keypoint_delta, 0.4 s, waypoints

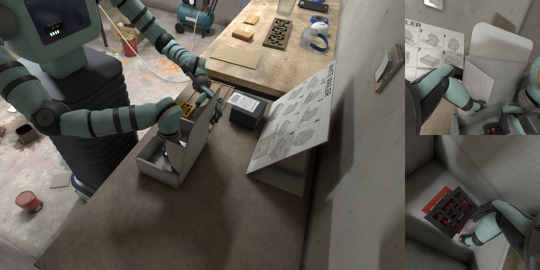R -75 638 450, -45 88 16, 72 46 -52, 41, tips 12 12 104, 18 65 105, 3 67 105. L 35 515 529, -30 50 -81, -91 10 40, 46, tips 13 -10 105, 17 -69 105, 3 -68 106. Base. Camera 665, 4 75 66, 100 -6 0

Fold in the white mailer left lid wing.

R494460502496499501503503496t500500500i501504500m500500500 L502501515503500499495502503t500499500i500500500m500500500 B500500500
